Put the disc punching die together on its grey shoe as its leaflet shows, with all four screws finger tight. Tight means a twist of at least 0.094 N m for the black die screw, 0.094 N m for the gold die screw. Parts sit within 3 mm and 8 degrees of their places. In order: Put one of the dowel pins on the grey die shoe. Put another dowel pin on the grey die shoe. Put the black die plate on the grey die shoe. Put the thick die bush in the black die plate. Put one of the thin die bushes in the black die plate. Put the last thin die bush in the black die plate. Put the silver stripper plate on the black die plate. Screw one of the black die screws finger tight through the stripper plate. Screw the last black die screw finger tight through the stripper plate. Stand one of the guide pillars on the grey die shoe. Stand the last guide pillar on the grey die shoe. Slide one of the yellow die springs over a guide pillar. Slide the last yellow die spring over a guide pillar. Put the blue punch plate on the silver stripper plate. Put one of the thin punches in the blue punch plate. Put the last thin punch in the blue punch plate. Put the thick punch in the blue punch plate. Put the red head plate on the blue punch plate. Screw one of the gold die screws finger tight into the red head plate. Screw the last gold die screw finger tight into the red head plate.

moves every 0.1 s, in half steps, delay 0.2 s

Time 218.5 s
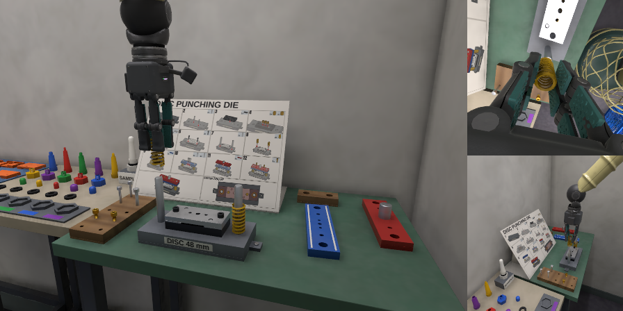C514 R463529393501600502469502405023e452386308

hold
hold
hold
R500502500
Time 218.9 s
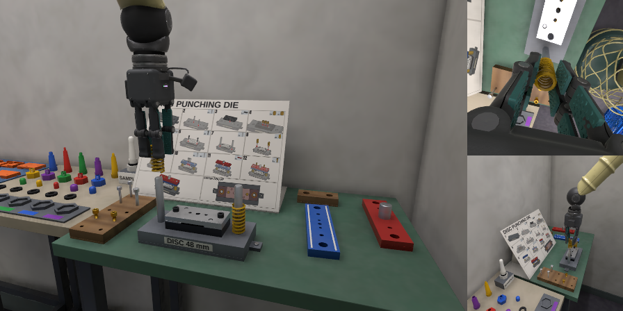C514 R463531393501600501469501405023e452387309

R500506500
R498508498
R498508498
R500508500
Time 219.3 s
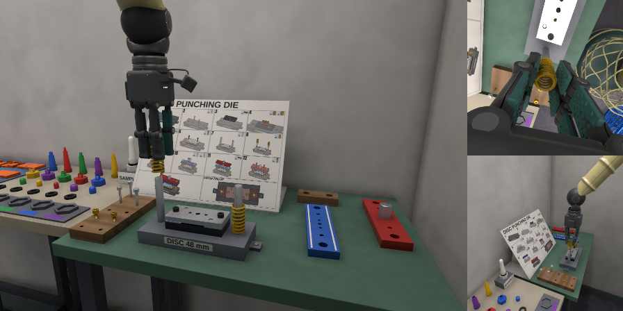C514 R463532393501600501469501405023e452387309

R500510500
R500510500
R500508500
R498506500
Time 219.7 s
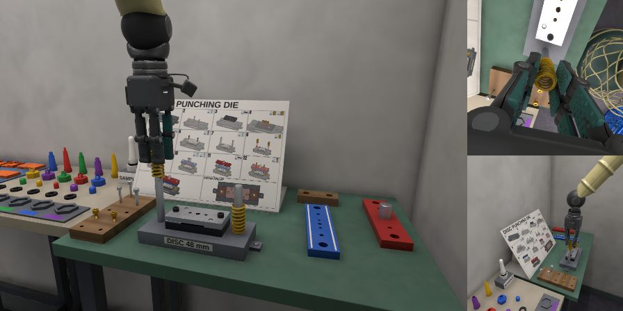C514 R463534393501600501469501405023e452388311

R498508500
R500506500
hold
R500500500
